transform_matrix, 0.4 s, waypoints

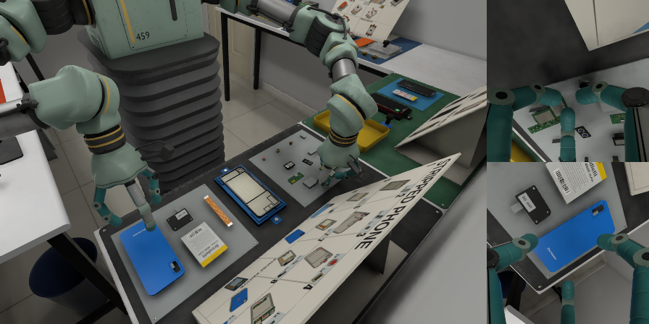R 441 -247 90, 32 -3 -95, 51 -84 20, 79, tips 0 -48 146, 41 24 146, -41 24 146. L 582 205 14, -3 15 -99, 15 -98 -16, 19, tips 0 19 134, 14 -9 132, -14 -8 133. Base. Camera 793 -271 517, -56 45 -70, 62 78 1
right matrix: 0.798 0.512 0.318 0.441 0.547 -0.837 -0.027 -0.247 0.253 0.196 -0.948 0.090; gripper: 0.079; thumb: 0.000 -0.048 0.146; index: 0.041 0.024 0.146; middle: -0.041 0.024 0.146
left matrix: 0.988 0.152 -0.025 0.582 0.154 -0.976 0.154 0.205 -0.002 -0.156 -0.988 0.014; gripper: 0.019; thumb: 0.000 0.019 0.134; index: 0.014 -0.009 0.132; middle: -0.014 -0.008 0.133
base: 0.000 0.000 0.000

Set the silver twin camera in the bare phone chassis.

right matrix: 0.798 0.512 0.319 0.440 0.547 -0.836 -0.028 -0.247 0.252 0.197 -0.947 0.090; gripper: 0.080; index: 0.041 0.024 0.147; middle: -0.041 0.024 0.147
left matrix: 0.988 0.152 -0.026 0.582 0.154 -0.976 0.154 0.204 -0.002 -0.156 -0.988 0.022; gripper: 0.024; thumb: 0.000 0.021 0.133; index: 0.018 -0.011 0.133; middle: -0.017 -0.010 0.133
